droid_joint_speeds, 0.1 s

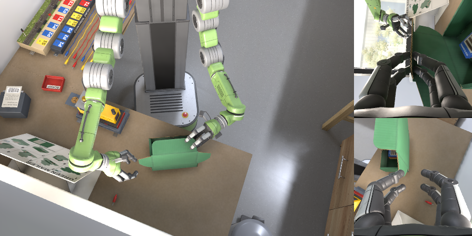R joints 11 61 30 1 78 -124 34, 685 -173 1044, -3 57 -82, 100 5 0, 34, tips 18 -25 147, 18 25 146, -18 25 146, -18 -25 147. L joints 13 -10 42 67 111 -85 -54, 600 74 1025, 53 -85 -2, -4 0 -100, 0, tips 18 4 145, 18 -9 146, -18 -7 147, -18 6 146. Torso joints 727. Base. Camera 991 -36 2281, -38 5 -92, 8 100 2

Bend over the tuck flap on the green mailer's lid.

[0.00, -0.01, 0.01, 0.00, 0.00, 0.00, 0.00, 0.72, 0.000, 0.000, 0.000, 0.000, 0.000, 0.000, 0.000, 0.000, 0.000, 0.000, 0.000, 0.000, 0.01, 0.18, -0.34, -0.13, 0.48, -0.05, -0.94, 1.00, 0.000, 0.000, 0.000, 0.000, 0.000, 0.000, 0.000, 0.000, 0.000, 0.000, 0.000, 0.000, 0.000, 0.000, 0.000, 0.00]
